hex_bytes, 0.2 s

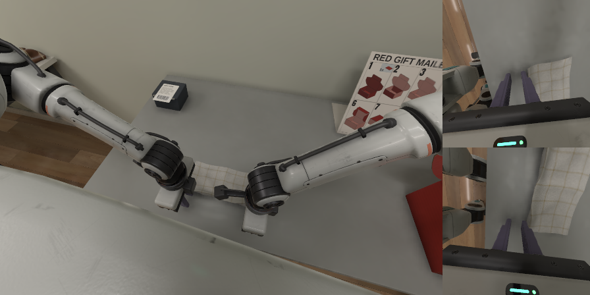R 85 551 138, 1 100 6, 25 -6 97, 26. L -108 551 190, 1 100 5, 26 -5 97, 26. Base. Head 18 55. Camera 576, 0 82 57, 100 0 0

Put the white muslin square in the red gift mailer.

8027F47B7800800800CC27FB7F07B0800800800C6C800800800800800
